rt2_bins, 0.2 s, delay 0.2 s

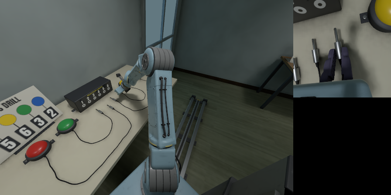R 630 -183 42, 60 16 -78, 27 -96 1, 13. Base. Camera 2 127 557, 56 -51 -65, -68 -73 0

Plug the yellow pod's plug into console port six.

0 136 134 128 128 128 129 255 128 128 128
